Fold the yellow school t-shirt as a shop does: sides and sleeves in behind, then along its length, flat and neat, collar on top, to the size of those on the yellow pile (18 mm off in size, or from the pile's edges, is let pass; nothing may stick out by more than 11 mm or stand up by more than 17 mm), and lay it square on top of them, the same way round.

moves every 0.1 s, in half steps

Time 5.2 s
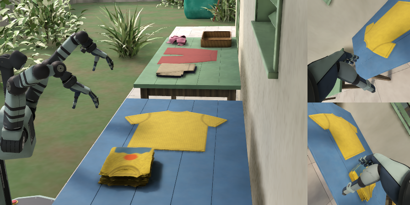C520 R423657670500600501599500514081t513490603i518589604m503590605r489590602e345635686 L429648791499600500401499485080t513510603i518411604m503411605r489410602e351645800

R497498501 L497500501
R497500501
Re503488516 Le499488497
Re504476526 L497500501e495474494
Re505470531 Le497466491
Re505470531 Le500468487
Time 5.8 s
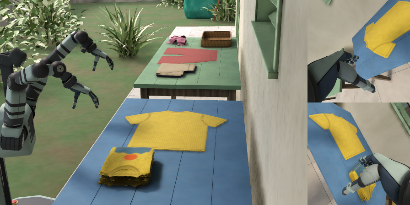C520 R423657670500600501599500514081t513490603i518589604m503590605r489590602e345631691 L429648791499600500401499485080t513510603i518411604m503411605r489410602e350640798

Re506472527 Le502472486
R497498501e506478521 L497498501e504478487
Re505486512 Le505488491
hold
hold
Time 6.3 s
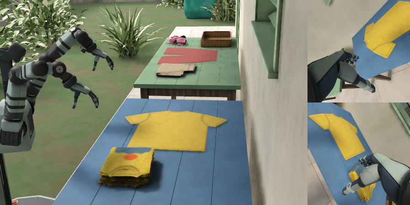C520 R423657670500600501599500514081t513490603i518589604m503590605r489590602e345626695 L429648791499600500401499485080t513510603i518411604m503411605r489410602e351635796

hold
hold
B502500499
B508500495
B518500488
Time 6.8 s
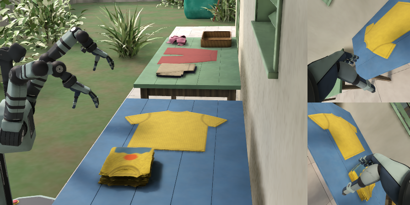C520 R424657669500600501599500513081t513490603i518589604m503590605r489590602e346627695 L430648790500600500401500486080t513510603i518411604m503411605r489410602e352635796

B529499482
B538499476
B546498471
L498500499 B551498467
B556498464
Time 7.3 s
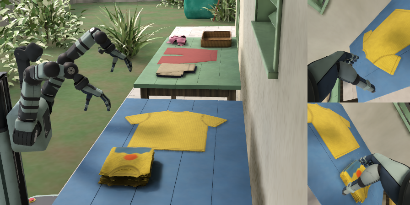C520 R439658659500600501600500503081t513490603i518589604m503590605r489590602e363627693 L458648779499600500400499496080t513510603i518411604m503411605r489410602e377636793

B559498462
B559497462
B558497463
B555498465
B550499468
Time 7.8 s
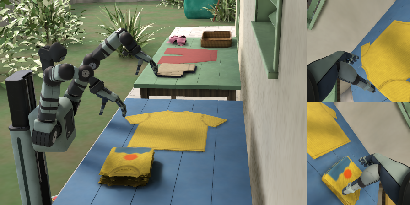C520 R457658643500600501599500490081t513490603i518589604m503590605r489590602e386626687 L492648759499600500400499510080t513510603i518411604m503411605r489410602e414635784

B543499472
B536499477
B526499483
B516499490
hold
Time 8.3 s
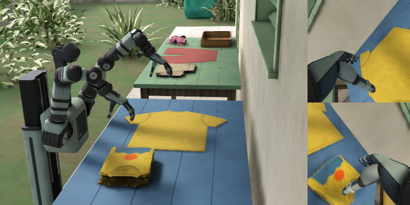C520 R465658635500600501599500483081t513490603i518589604m503590605r489590602e398626683 L507648748499600500401499516080t513510603i518411604m503411605r489410602e433635777

R495496503
hold
hold
hold
hold
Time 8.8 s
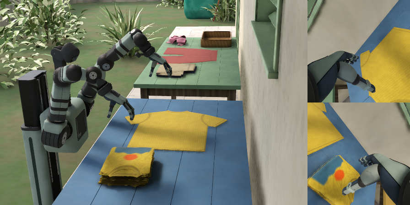C520 R465657635500600501599500483081t513490603i518589604m503590605r489590602e398627682 L507648748499600500401499516080t513510603i518411604m503411605r489410602e434635777

hold
hold
hold
R499494502 L499496502
R499486502e503488499 L499488502e502488501
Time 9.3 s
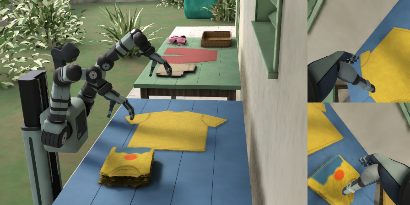C520 R465657635500600501599500483081t513490603i518589604m503590605r489590602e398626682 L507648748499600500401499516080t513510603i518411604m503411605r489410602e434635777

R497476501e504476501 L497478501e503478499
R497468501e504466501 L496468501e503468497
R497462501e503462499 L497462501e503464499
R499454502e501458496 L499454502e503458503
R497446501e499456491 L497446501e504458508
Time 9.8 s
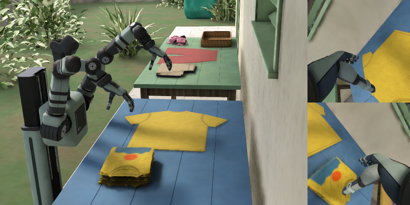C520 R465647635500600501599500483081t513490603i518589604m503590605r489590602e398618682 L507638748499600500401499516080t513510603i518411604m503411605r489410602e434627777

R497446501e499458491 L497446501e504458508
R497452501e502458494 L497452501e503460503
R499458502e503458499 L497458501e502460501
R499458502e503458499 L499458502e502460501
R497456503e503458499 L497458501e504460501
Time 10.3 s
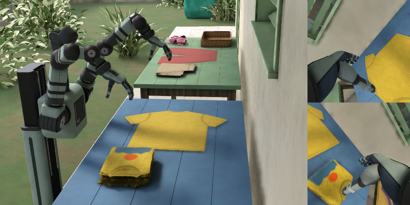C520 R465635635500600501599500483081t513490603i518589604m503590605r489590602e398607681 L507626748499600500401499516080t513510603i518411604m503411605r489410602e434615778

R497456501e503458499 L497458503e502460501
R497456501e503458499 L497458503e502460501
R497458501e503458499 L497458501e502458501
R497456501e503458499 L497456501e504458501
R497456501e503458499 L497458501e502458501
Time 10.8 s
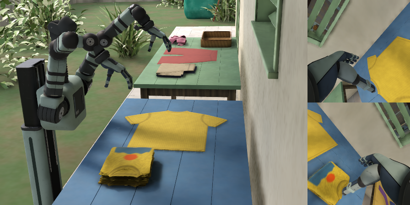C520 R465623635500600501599500483081t513490603i518589604m503590605r489590602e398595681 L507614748499600500401499516080t513510603i518411604m503411605r489410602e434604778

R497454503e503458497 L497456501e504458501
R497456503e503458499 L497456501e502458501
R499458502e502458501 L499458504e502460501
R499458502e503458499 L497458503e502460501
R497458501e503458499 L497458501e504460499
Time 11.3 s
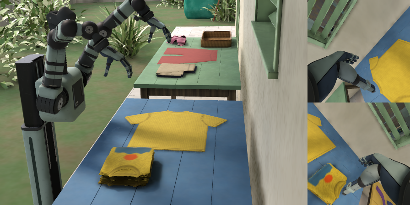C520 R465612635500600501599500483081t513490603i518589604m503590605r489590602e398584681 L507603748499600500401499516080t513510603i518411604m503411605r489410602e434593778

R497456501e503458499 L497456501e504460501
R497456501e503458499 L497456501e502458501
R497456503e503458499 L497456503e502458501
R497458503e503458499 L497458503e503460499
R497456501e503458497 L497458503e504460501
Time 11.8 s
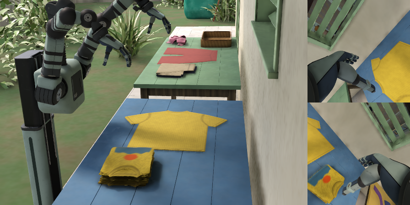C520 R465601635500600501599500483081t513490603i518589604m503590605r489590602e398573681 L507592748499600500401499516080t513510603i518411604m503411605r489410602e434582778

R497454501e503458497 L497458501e504460501
R497458501e503458499 L497458501e503460499
R499458502e504458499 L497458501e503460499
R499456504e503458499 L497458503e502458501
R497458503e504458499 L497460503e503460499
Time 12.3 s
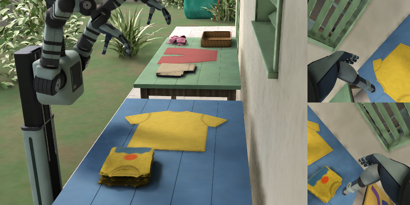C520 R465590635500600501599500483081t513490603i518589604m503590605r489590602e398562681 L507581748499600500401499516080t513510603i518411604m503411605r489410602e434570778

R497464501e505460504 L497464501e502460494
R497474501e508464507 L497474501e502464492
R497482501e507476504 L497484501e502478494
Re504492499 L497492501
hold
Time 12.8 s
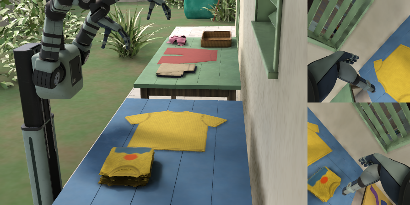C520 R465585635500600501599500483081t513490603i518589604m503590605r489590602e399554683 L507576748499600500401499516080t513510603i518411604m503411605r489410602e434563776

hold
hold
hold
Le485492493
Le469484486
Le461482486
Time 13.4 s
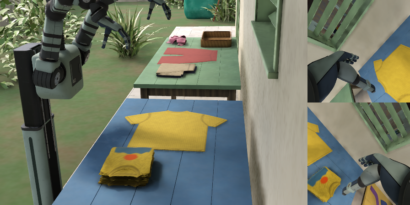C520 R465585635500600501599500483081t513490603i518589604m503590605r489590602e399554683 L507576748499600500401499516080t513510603i518411604m503411605r489410602e430561775

Le464484489
Le466486494
Le471488497
Le474490502
Le478490504
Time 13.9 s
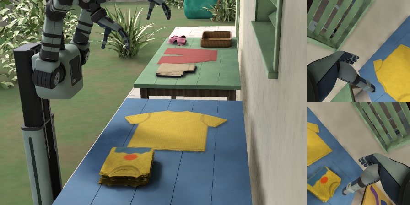C520 R465585635500600501599500483081t513490603i518589604m503590605r489590602e399554683 L507576748499600500401499516080t513510603i518411604m503411605r489410602e421558774

Le479492506
hold
Le489494509
hold
Le493496510
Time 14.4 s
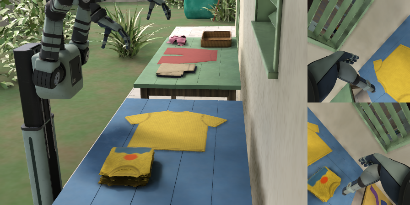C520 R465585635500600501599500483081t513490603i518589604m503590605r489590602e399554683 L507576748499600500401499516080t513510603i518411604m503411605r489410602e417556776

hold
Le503498511
hold
Le510502507
hold
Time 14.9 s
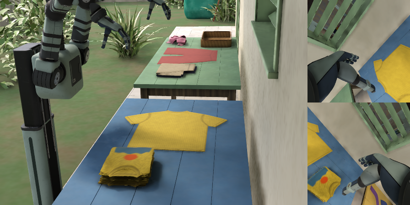C520 R465585635500600501599500483081t513490603i518589604m503590605r489590602e399554683 L507576748499600500401499516080t513510603i518411604m503411605r489410602e417555778

Le518506503
hold
Le526508498
R499502502t500502501i500498501m500498500r500498500 L497502503t500498501i500502501m500502500r500503500
R507512498t500506501i500494501m500494500r500494500 L498516506t500495501i500506501m500506500r500506500e516504509
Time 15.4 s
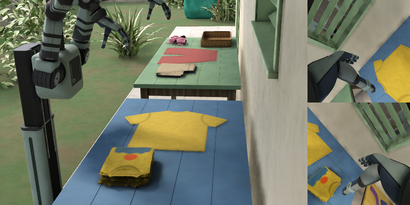C520 R465585635500600501599500483081t513490603i518589604m503589605r489590602e399554683 L507576748499600500401499516080t513510603i518411604m503411605r489410602e421556779

R516524497t500509501i500491501m500491500r500491500 L498530512500498500500t500491501i500509501m500509500r500509500
R520534496t500510500i500490500m500489500r500490500 L500542515t500490500i500510500m500511500r500510500
R525542495t500511500i500490500m500489500r500489500 L501548517500496500500t500489500i500510500m500511500r500511500
R527548494498498499500t500511500i500490500m500489500r500489500 L499554516t500489500i500510500m500511500r500511500
R529554494t500511500i500489500m500489500r500489500 L498560518501496498500t500489500i500511500m500511500r500511500
